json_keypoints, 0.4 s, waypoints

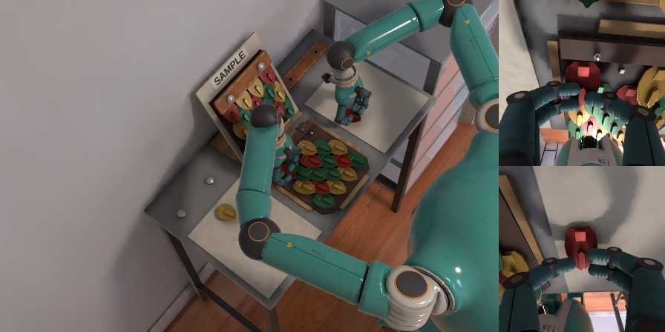R 449 -219 25, -23 3 -97, -12 -99 -1, 15, tips 0 -16 129, 12 15 131, -12 15 131. L 510 25 27, -25 3 -97, -9 -100 0, 5, tips 0 11 128, 12 -10 130, -12 -10 130. Base. Camera 72 649 1546, 32 -35 -88, -84 -54 -9
{"right": {"points": [476.9, -223.2, 142.0, 451.2, -202.1, 25.4, 447.2, -236.5, 25.2], "thumb": [0.0, -16.4, 129.2], "index": [11.5, 15.4, 130.6], "middle": [-11.5, 15.3, 130.6]}, "left": {"points": [540.1, 21.8, 143.3, 509.4, 12.7, 27.0, 511.6, 37.2, 27.1], "thumb": [0.0, 11.4, 128.3], "index": [11.5, -10.3, 129.7], "middle": [-11.5, -10.2, 130.0]}, "base": [0.0, 0.0, 0.000]}

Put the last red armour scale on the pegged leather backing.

{"right": {"points": [476.3, -223.2, 138.7, 450.6, -202.9, 22.1, 446.7, -235.8, 21.9], "thumb": [0.0, -14.4, 129.2], "index": [11.5, 13.4, 130.5], "middle": [-11.5, 13.3, 130.5]}, "left": {"points": [540.6, 21.4, 137.8, 510.2, 14.5, 21.5, 512.0, 34.4, 21.5], "thumb": [0.0, 1.1, 122.1], "index": [11.5, -1.3, 124.5], "middle": [-11.5, -1.2, 125.3]}}
